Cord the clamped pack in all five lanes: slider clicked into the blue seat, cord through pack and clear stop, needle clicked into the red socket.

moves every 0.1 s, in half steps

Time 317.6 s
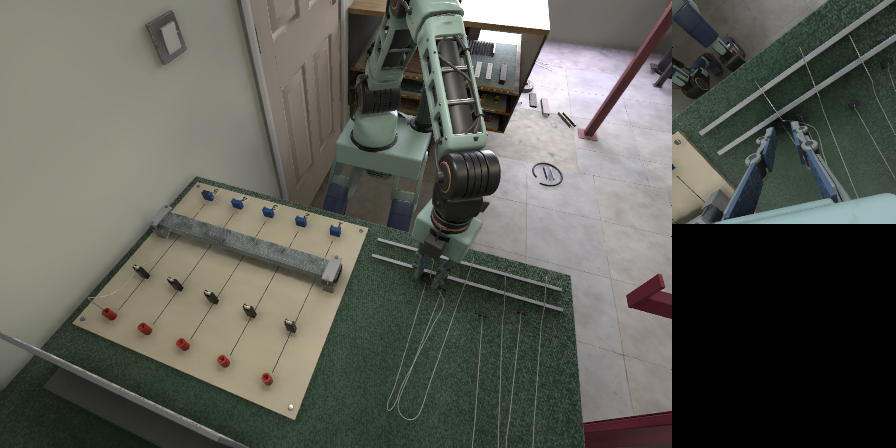C551 R550651338501600500579499438027e537547418

R502520499500478500500
R503518501500486500500
R501512502
hold
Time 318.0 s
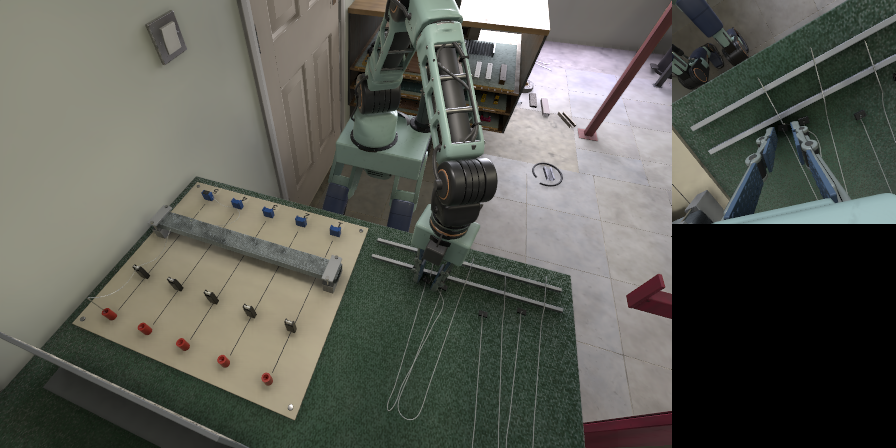C551 R550654338501600500585499447027e537548417

R500502500
R500500500500500500473
R500500500
hold
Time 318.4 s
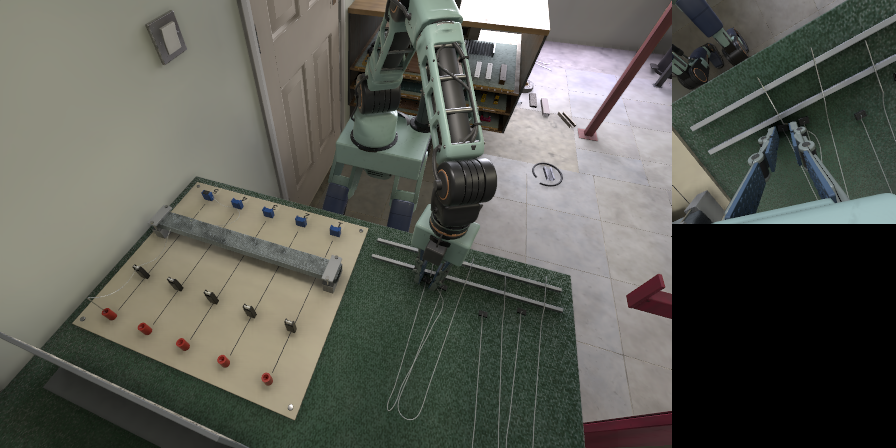C551 R550654338501600500585499447021e537548417

hold
hold
hold
hold
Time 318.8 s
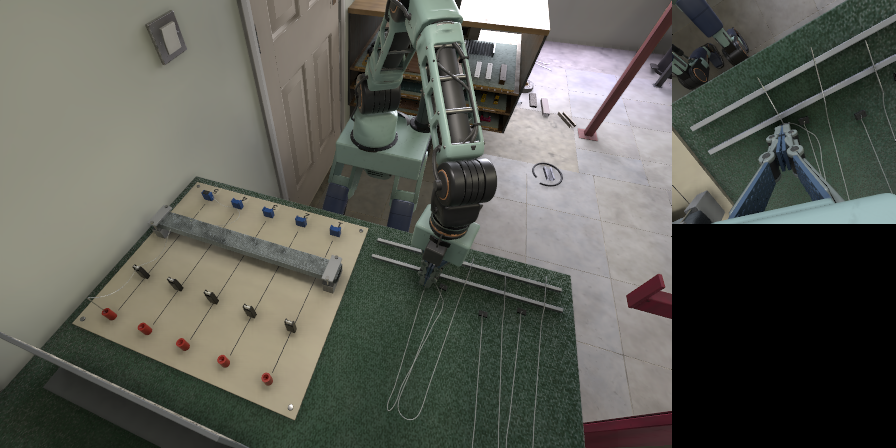C551 R550654338501600500585499447000e537548417

hold
hold
hold
R500490500500500500530
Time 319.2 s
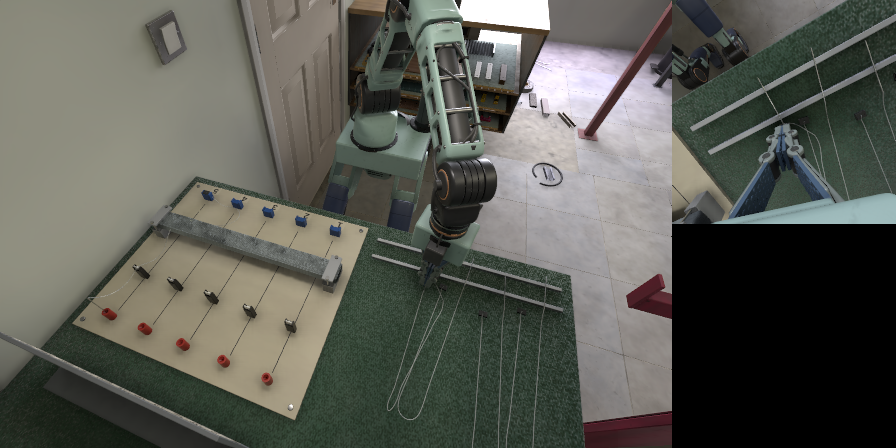C551 R550654338501600500585499447000e537548417

R500482500
R500476500
R500476500
R500482500
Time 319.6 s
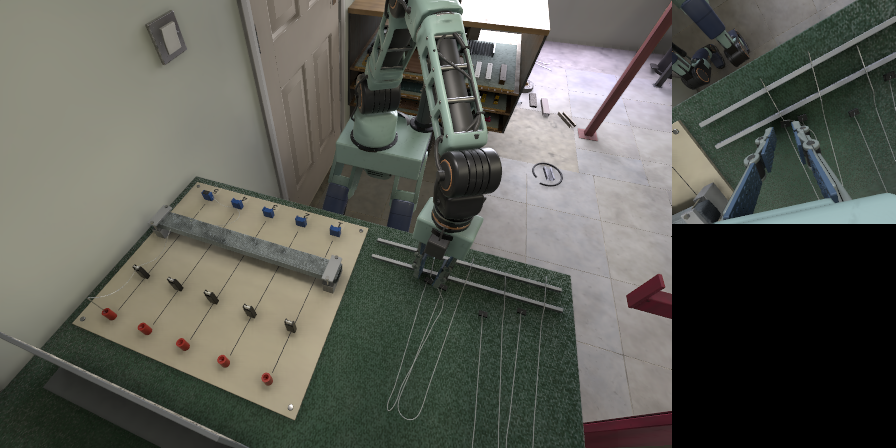C551 R550650338501600500585499447030e537547418

R499490498
R499496498
R500498500
hold
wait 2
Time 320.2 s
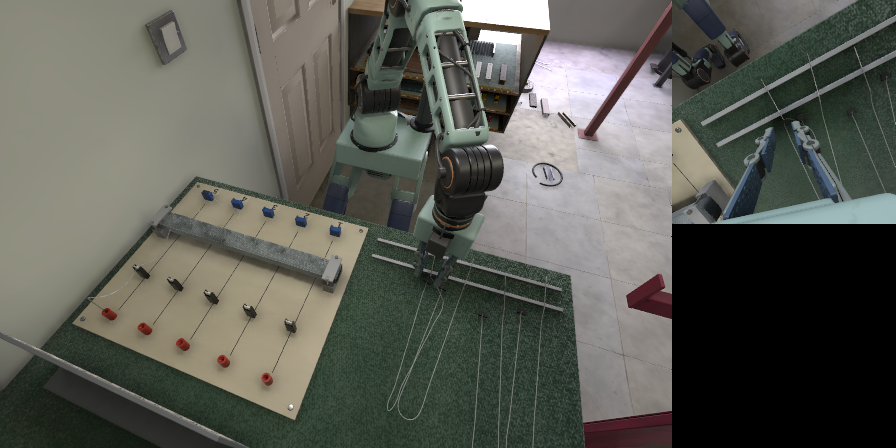C551 R550648338501600500585499447030e537546418

R503510501500504500492
R504518501500508500500
R504524501500508500500
R504526499500506500500
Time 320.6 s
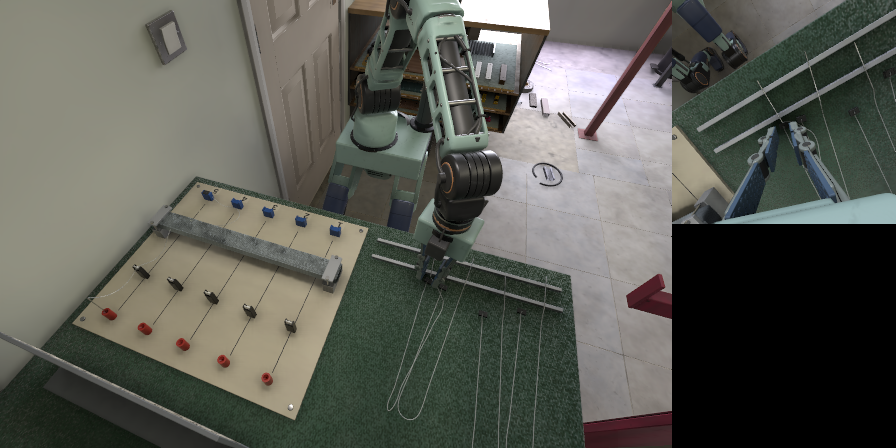C551 R551652338501600500582499443022e537547418

R502520499
R502512499500502500500
R500504500
hold
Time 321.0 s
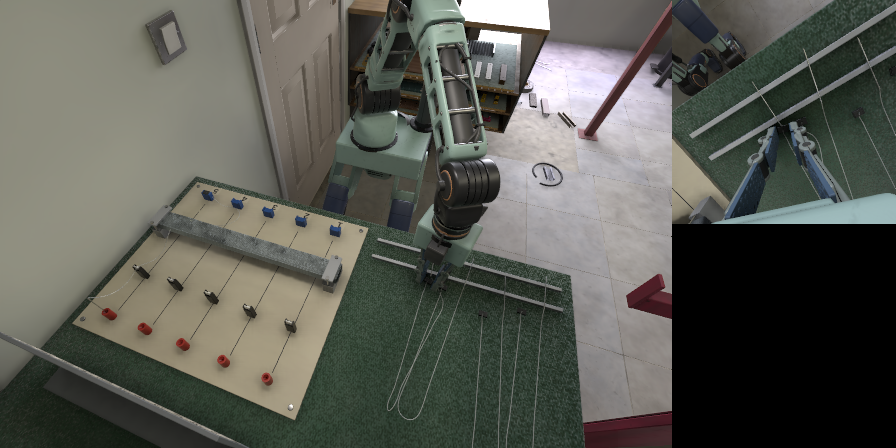C551 R551655338501600500581499442022e538548416

hold
R500500500500500500478
hold
hold
hold
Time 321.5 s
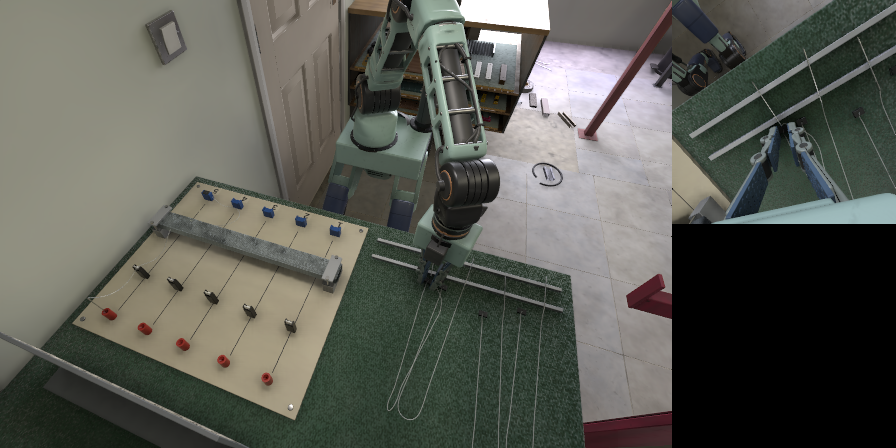C551 R551655338501600500581499442016e538548416

hold
hold
hold
hold
R497486497
